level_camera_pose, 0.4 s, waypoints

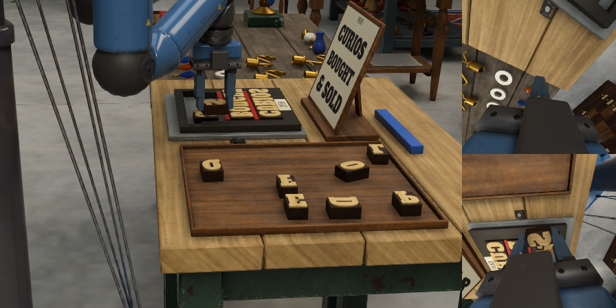R -23 461 1466, 0 100 -1, -97 0 -24, 49. L -67 455 1869, 0 100 0, -91 0 -41, 0. Base. Camera 536, 1 36 93, 100 -2 0
R494615616500600499403500476049 L483614717500600500409500459000 B500500500

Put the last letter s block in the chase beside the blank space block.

R489616640500600500401500487039
